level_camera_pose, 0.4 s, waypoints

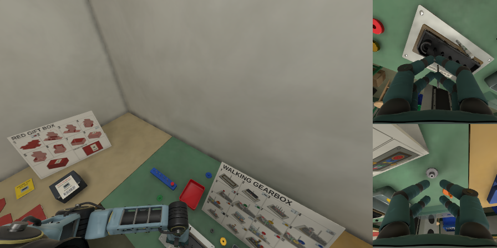R 380 726 -83, -26 95 -17, 57 1 -82, 17, tips 19 -17 131, 19 17 131, -19 17 131, -19 -17 131. L -36 712 83, -4 99 -12, 99 2 -10, 0, tips 19 8 131, 19 -8 131, -19 -6 130, -19 6 130. Base. Camera 780, 0 65 76, 100 0 0
R595682229474595483557501418017t500500500i500500500m500500500r500500500 L491678271496599488599502490000t500500500i500500500m500500500r500500500 B500500500

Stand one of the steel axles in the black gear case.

R595682229474595483557500418017t500499500r500501500 L491680271497599488600502490000t500496498i500506497m500506498r500494498
